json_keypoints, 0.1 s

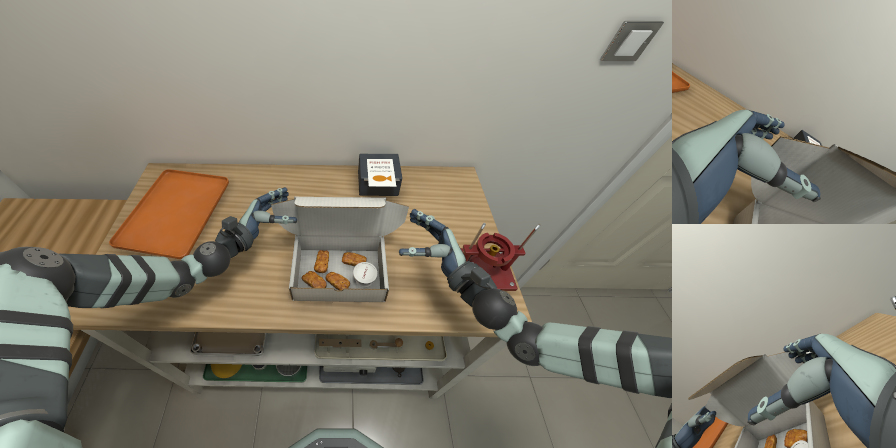R 511 -149 190, 36 93 1, 93 -36 4, 81, tips 13 -10 103, 18 89 104, 3 90 105, -11 90 102. L 613 110 157, 31 -95 -4, -94 -31 10, 81, tips 12 11 103, 18 -89 104, 3 -90 106, -11 -90 102. Base. Head 0 52. Camera 130 -1 701, 62 0 -79, 0 -100 0
{"right": {"points": [467.7, -260.9, 188.8, 464.3, -130.9, 188.4, 558.0, -167.3, 192.5], "thumb": [12.6, -10.4, 103.3], "index": [17.7, 89.0, 104.3], "middle": [3.4, 89.6, 105.3], "ring": [-10.7, 90.5, 102.2]}, "left": {"points": [576.0, 224.0, 162.4, 565.5, 94.3, 162.2, 660.5, 125.6, 152.1], "thumb": [12.4, 10.9, 103.0], "index": [18.2, -89.1, 104.2], "middle": [2.9, -89.9, 105.7], "ring": [-10.6, -90.1, 102.4]}, "base": [0.0, 0.0, 0.000], "head": [0.001, 0.900]}

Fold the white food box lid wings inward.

{"right": {"points": [510.5, -283.3, 174.5, 504.7, -153.3, 173.5, 599.0, -188.1, 168.8], "thumb": [12.5, -10.3, 103.3], "middle": [3.3, 89.6, 105.3], "ring": [-10.6, 89.9, 102.2]}, "left": {"points": [576.0, 216.3, 161.6, 565.5, 86.6, 161.6, 660.5, 117.9, 151.4], "thumb": [12.4, 11.1, 103.5], "index": [18.1, -89.3, 104.7], "middle": [3.0, -90.1, 105.7], "ring": [-10.5, -90.1, 102.4]}, "base": [0.0, 0.1, 0.000]}
